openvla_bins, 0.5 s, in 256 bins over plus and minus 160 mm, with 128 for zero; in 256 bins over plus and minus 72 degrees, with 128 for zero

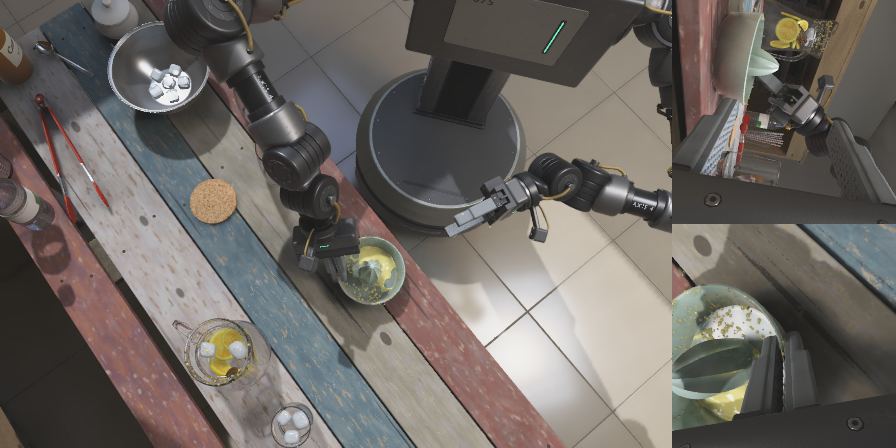R 5 93 1048, 23 68 69, -97 15 17, 4. L 219 2 1022, -89 43 -13, 1 -26 -97, 70. Camera 1073, 0 -26 -97

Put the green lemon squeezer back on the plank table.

128 127 128 128 128 128 73 128 128 128 128 128 128 162
